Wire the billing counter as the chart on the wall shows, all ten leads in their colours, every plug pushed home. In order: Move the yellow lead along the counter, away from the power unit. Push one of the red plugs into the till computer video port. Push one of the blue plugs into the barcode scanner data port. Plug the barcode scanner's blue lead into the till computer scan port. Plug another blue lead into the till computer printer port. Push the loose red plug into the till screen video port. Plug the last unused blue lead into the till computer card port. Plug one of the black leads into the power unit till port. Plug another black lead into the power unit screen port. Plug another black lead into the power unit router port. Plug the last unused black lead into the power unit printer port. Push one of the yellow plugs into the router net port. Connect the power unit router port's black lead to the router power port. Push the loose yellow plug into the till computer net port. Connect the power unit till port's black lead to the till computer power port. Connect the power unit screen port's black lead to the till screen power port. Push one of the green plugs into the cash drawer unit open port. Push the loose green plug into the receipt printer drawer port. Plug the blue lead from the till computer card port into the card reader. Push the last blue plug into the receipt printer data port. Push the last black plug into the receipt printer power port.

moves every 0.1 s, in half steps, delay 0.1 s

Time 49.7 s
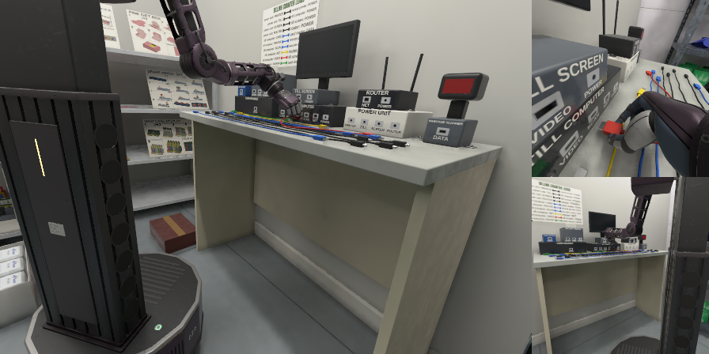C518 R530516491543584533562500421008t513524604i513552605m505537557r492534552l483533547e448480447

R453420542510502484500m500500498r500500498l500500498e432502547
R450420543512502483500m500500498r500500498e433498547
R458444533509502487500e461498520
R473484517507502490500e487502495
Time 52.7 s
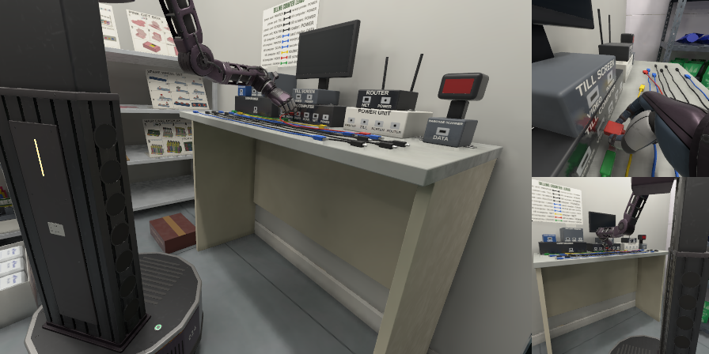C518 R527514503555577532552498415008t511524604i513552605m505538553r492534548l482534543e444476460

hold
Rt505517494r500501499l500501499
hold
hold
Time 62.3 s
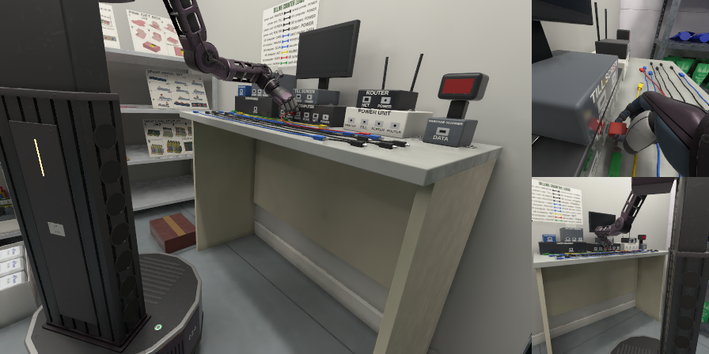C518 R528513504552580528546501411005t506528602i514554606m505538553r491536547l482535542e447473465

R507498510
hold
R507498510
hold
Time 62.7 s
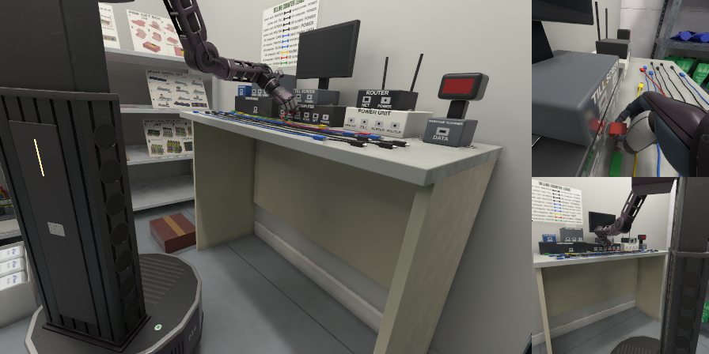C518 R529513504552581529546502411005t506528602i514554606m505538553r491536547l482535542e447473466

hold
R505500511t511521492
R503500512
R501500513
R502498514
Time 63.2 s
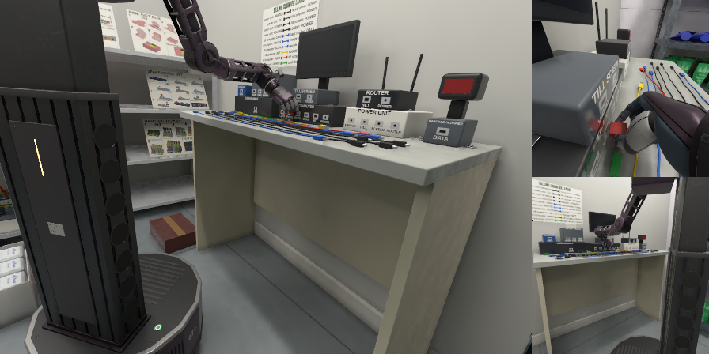C518 R528513504552581529546501411005t506528602i514554606m505538553r491536547l482535542e447473466

hold
R505498515
R505500515
R508500516
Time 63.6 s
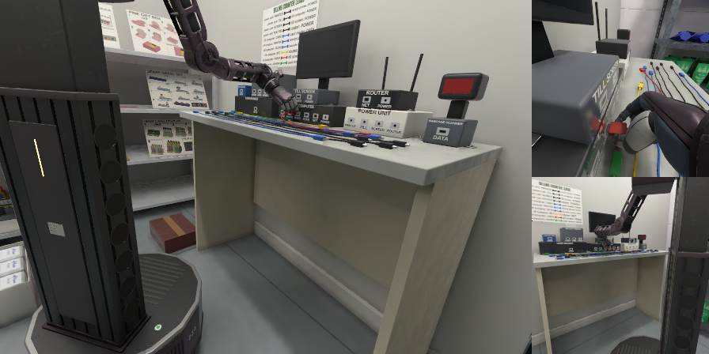C518 R528513505552581528546501411005t506528602i514555606m505538553r491536547l482535542e447473466

hold
hold
Rt511520493i504471487
hold
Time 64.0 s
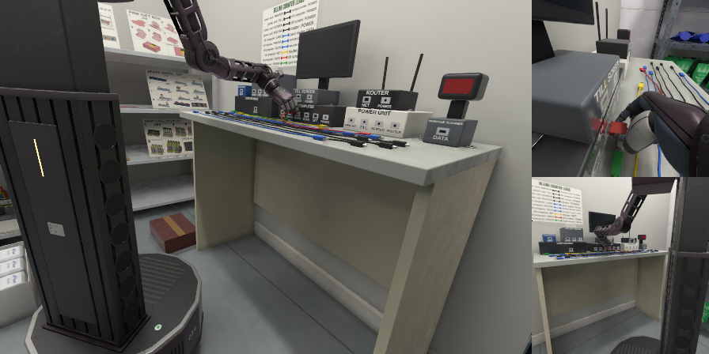C518 R528513505552581528546501411005t506529602i514555606m505538553r491536547l482535542e447473466

hold
R502498510t506510497i502485495
R499500503500500500500t500500499i501500500
R490502493497498504500t500498500i501502500
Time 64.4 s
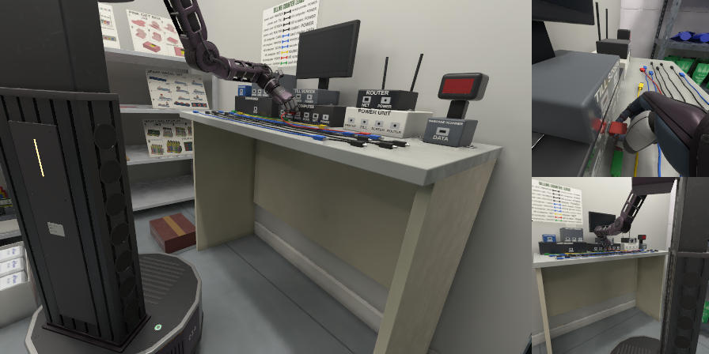C518 R528513505552581529546501411006t506528603i513556606m505538553r491536547l482535542e447473466

R481504482494496507500t500496500i501503500
R474504477493496508500t502493501i500505499m500499502r500500501l500500501e475512490
R476504478494498507500t504492501i499504499m500500505r501497503l500498504e476508496
R485500487t505494501i499502499m500500505r500498505l500499503
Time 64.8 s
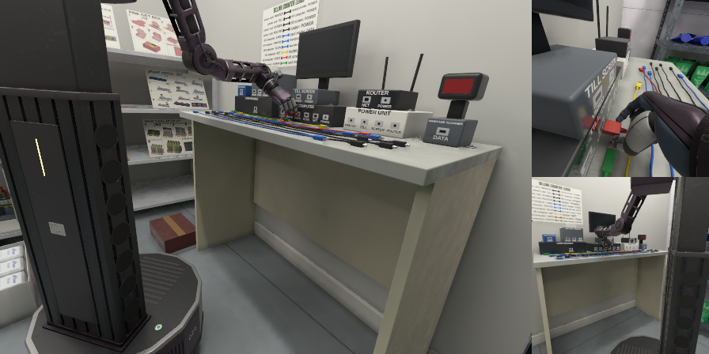C518 R526514503548583527548500412011t507524603i514559606m505537553r491536547l482535543e444475464

R493500494t504497501m500500505r500499503l501499505
R497500499498500501500i500499500m500500504r500500502
Rm500499504r500500502l501499503
Rl500499502
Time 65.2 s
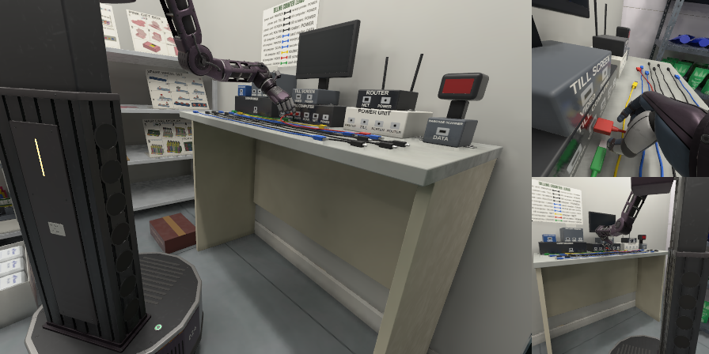C518 R524515501546585525548500412018t512518604i513561605m505537560r492534552l482533548e442475464

Rt501500500r500500502l500500501
Rr500500502l500500501
Rt501511500i500489500r500500502
R500496500r500500502e494498507
Rt500511500i500489500e493496512
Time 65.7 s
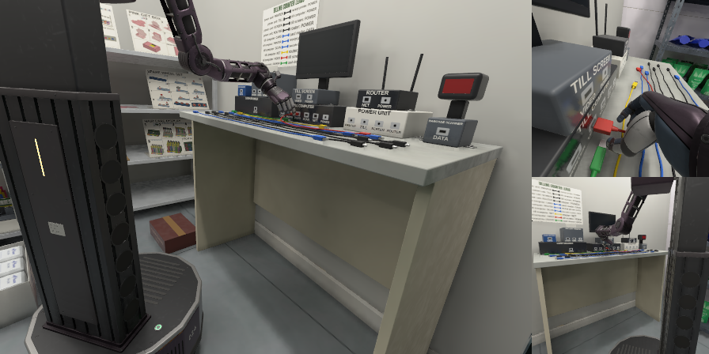C518 R524514501546585525548500412015t512520604i513559605m505536562r492534554l482533550e442475464

R502496504t501508498i501491497m500500499r500501500
R503498505t503520491i504480490m500500498r500500498l500500498
R504498505t504522489i505478488m500500497l501500498
R505498506t505524489i505477488r500500498
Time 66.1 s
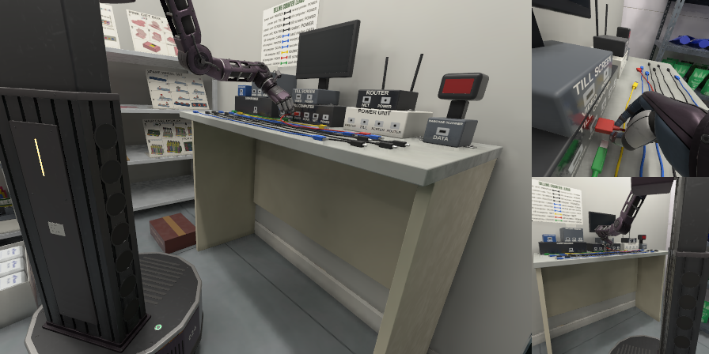C518 R524514501546585525548500412000t511531603i514547604m505536561r492534555l482533550e441475466

R509498509t505529485i505473485m500500497r500500498l501501498
R510498513t506532482i507470482r500500498
R512498516t507534479i508468478m500500497r500500498l500500498
R516498519t507533480i507468479r500500498l500500498
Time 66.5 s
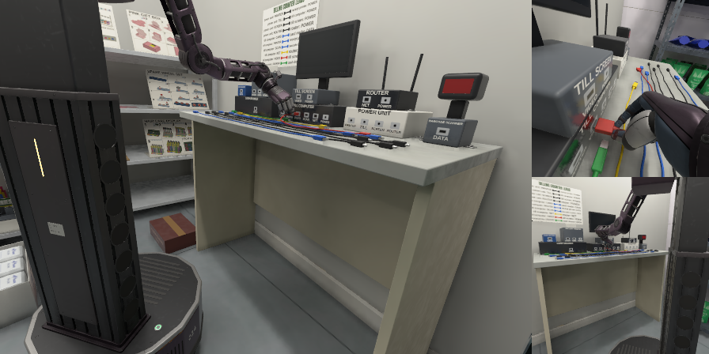C518 R524514501546585525548500412000t511532603i514547604m505536558r492534552l483533547e442474467

R516498521t506528485i506471484m500500497r500500498
R516498521t505524488i505475487r500500498l500500498
Rt505521491i504478490m500500498r500500498
Rt504515494i504482492m500501498r500501498l500501498
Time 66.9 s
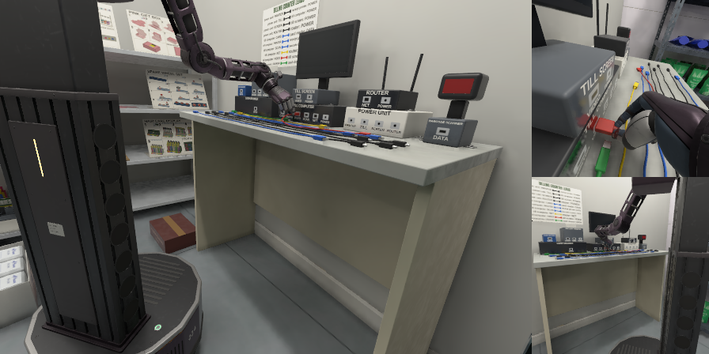C518 R525514502546586524547500412000t511534603i514547605m505537555r492534550l482533545e443473468

Rt503510497i503485494
Rt503507498i502487496r500501499
Rt503505499i502490497m500501499l500501499
Rt503503499i502492497r499501499l500501500
Rt503502500i501492498m500500501r499501500l500500501
Rt503500500i501493498m500499502r500500501l500499502
R515500513i501494499m500500502l500500501
R510498507503494496500t503496501i501498499m500500502r500500501l500500501
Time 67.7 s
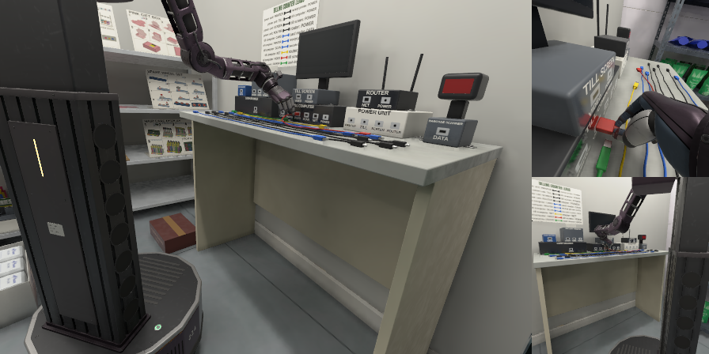C518 R525514502546586524547500412000t510535603i513549606m506538554r491535548l482535544e444473468

R502494499503490496500t503491501i500504499m500498504r500498503l500500503
R490478487499482498500t503487501i500508499m500499504r500499505l501498505
R477462473496476500500t502487501i500509500r500500504l500499503
R469458457487476501500t501490500i499508500m500500502r500500503e469528444
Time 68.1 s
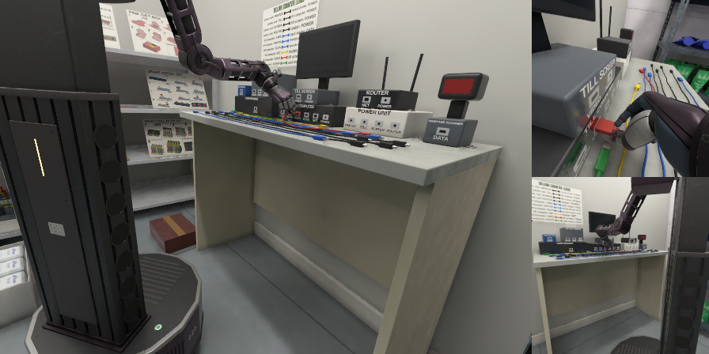C518 R524511501544585528554499416007t512525604i513554605m506536558r492534552l482533548e439476463

R467462445479476503500t500496500i499503500m500500502r500500502l500500501e482524438
R471472438471478505500t500499500l501499502e485520445
R476480439468480506500t500501500m500500502r500500502e477514460
R482488451473484504500r500500501e476508478
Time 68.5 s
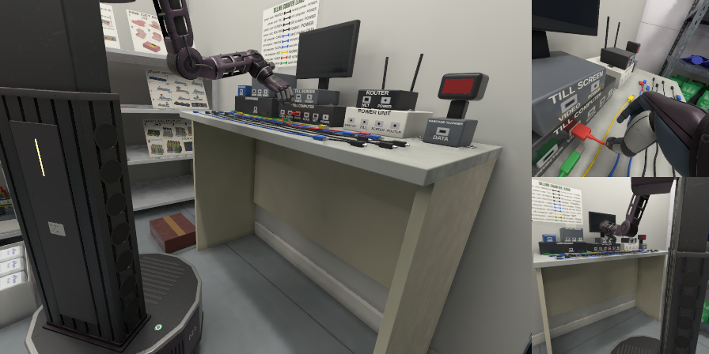C518 R519505492539589523565491425016t513519604i512559605m506536560r492534555l482533549e436480454

R487492467481490502500m500500502e481504487
R492496482489496501500e490502493
Re497502499
hold
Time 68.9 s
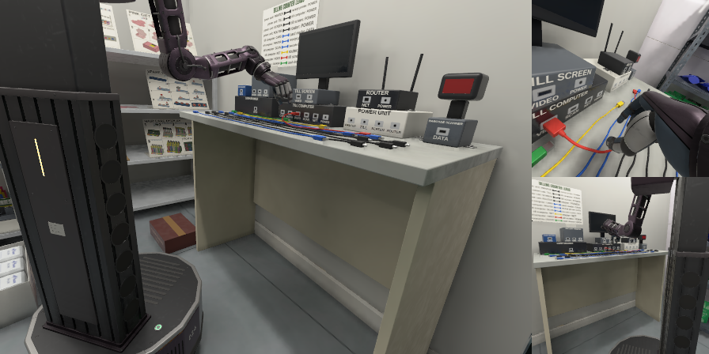C518 R516504484536592513571482432015t513520604i512559605m506536562r492534556l482532550e432481451

R498498501500500500500
hold
hold
B499498499
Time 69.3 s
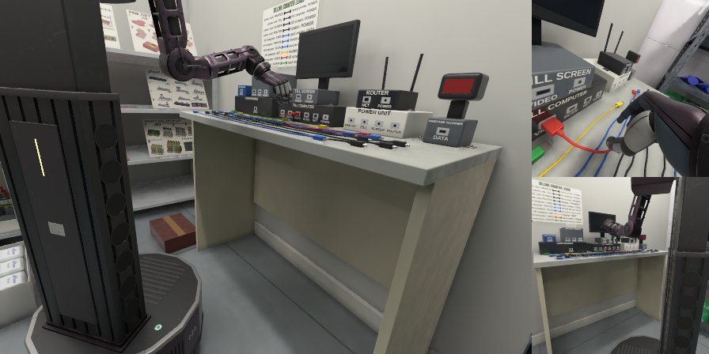C518 R516503484536593513571482432015t513520604i512559605m506536562r492534556l482532550e432481451

B495492497
B489482494
B483473491
B478464488
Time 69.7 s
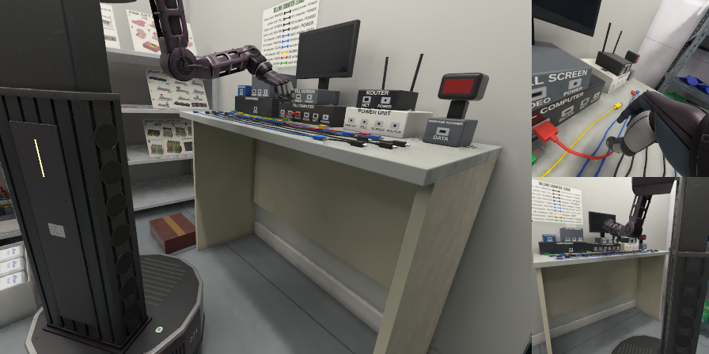C518 R519503480536593512571482432015t513520604i512559605m506536562r492534556l482532550e435481448

B474457486
B471452484
B468448482
B465444480
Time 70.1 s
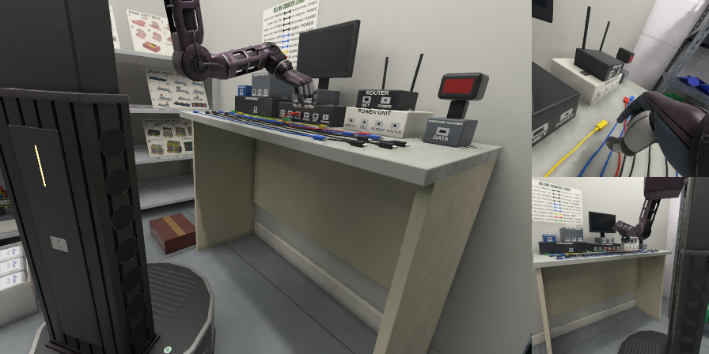C518 R536504460536593511568482429015t513520604i512559605m506536562r492534556l482532550e450481431

B464443480
B464443481
B466445481
B468448482
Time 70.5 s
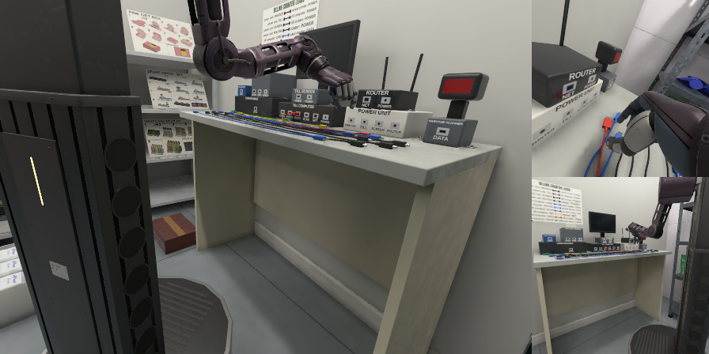C518 R559504430537593509564482425015t513520604i512559605m506536562r492534556l482532550e471481406

B471453484
B474458486
B479466488
B484473491
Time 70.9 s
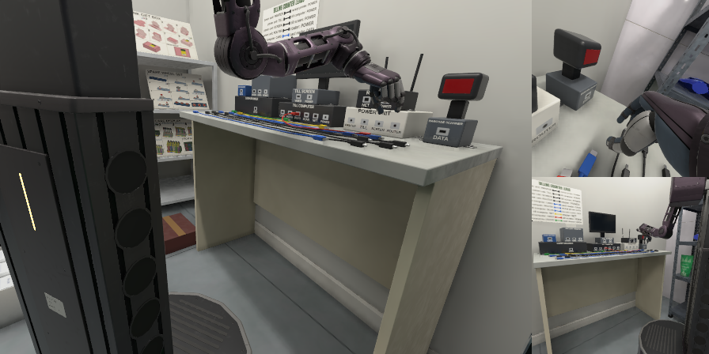C518 R577504401537593507560482422015t513520604i512559605m506536562r492534556l482532550e489481381

B489483494
B495492497
hold
hold
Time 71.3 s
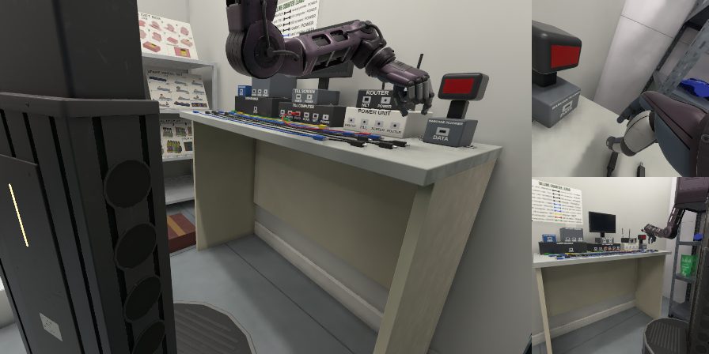C518 R582503392537593507558482421015t513520604i512559605m506536562r492534556l482532550e493481376

hold
hold
hold
hold
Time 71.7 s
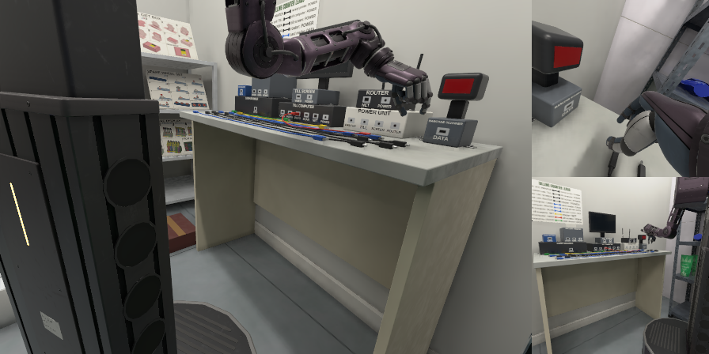C518 R582504393537593506558482421015t513520604i512559605m506536562r492534556l482532550e493481376

hold
hold
hold
hold
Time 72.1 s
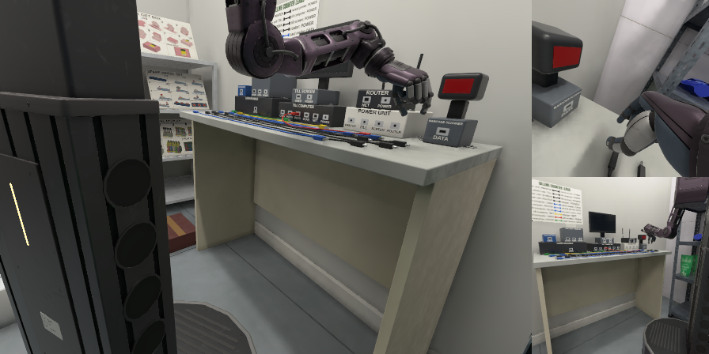C518 R582503393537593506558482421015t513520604i512559605m506536562r492534556l482532550e493481376

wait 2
R497500504496496502500
R497500508492490502500
R493500514485482505500
R491500519479476508500
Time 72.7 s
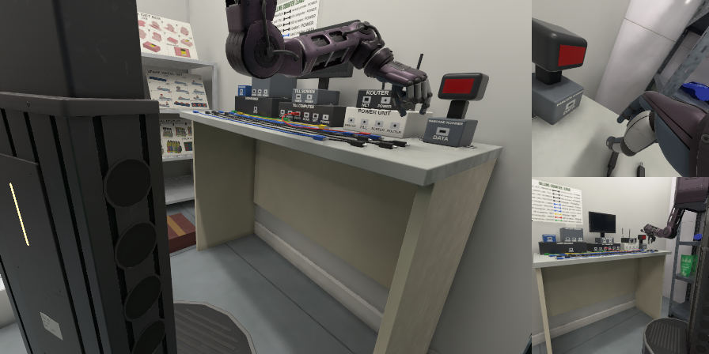C518 R582504394536593505562480424015t513520604i512559605m506536562r492534556l482532550e493481376

R490502522477472507500
R491502524475470507500
R491502524475468507500
R491502524476468509500
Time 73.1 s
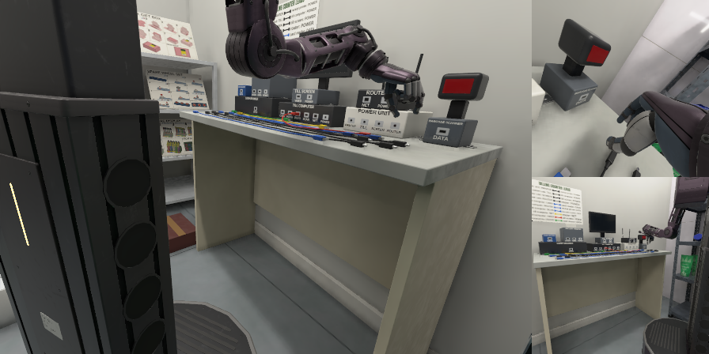C518 R580504399531595494578471444015t513520604i512559605m506536562r492534556l482532550e494482374

R490502525476470509500
R490502527475470507500e502500499
R490502525475470507500
R490502525475468507500e497500504
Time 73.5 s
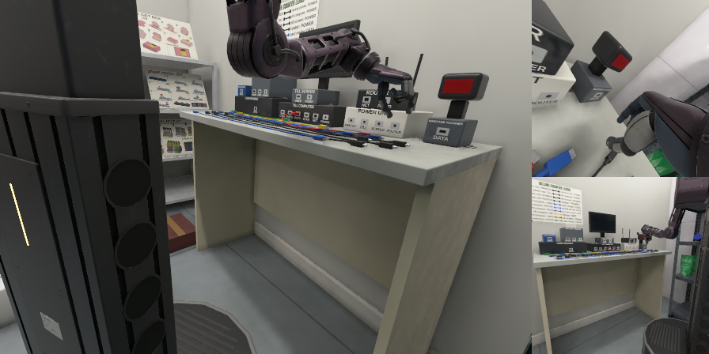C518 R578505403528595485588468463015t513520604i512559605m506536562r492534556l482532550e494482373

R491502524476468509500e497500504
R491502524476470509500e495498509
R490504525475470507500
R490506525475470507500
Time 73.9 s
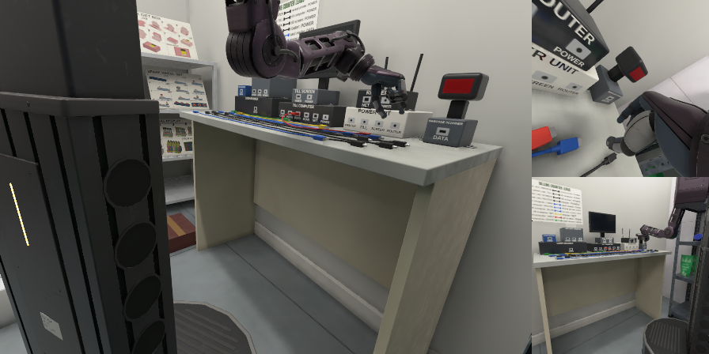C518 R577505407527593475595470488015t513520604i512559605m506536562r492534556l482532550e494482374

R488510521476470509500
R489512518477470508500
R486514518477468508500
R485516516475468507500
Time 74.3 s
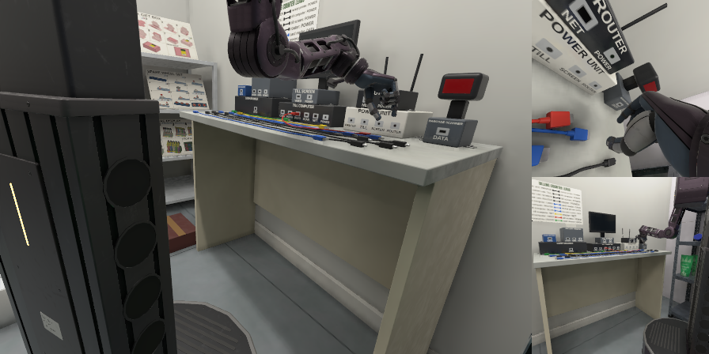C518 R575508411528589464596476516015t513520604i512559605m506536562r492534556l482532550e495482372

R485516516475470507500
R488516517475470507500
R488516517476470509500
R488516517476470509500
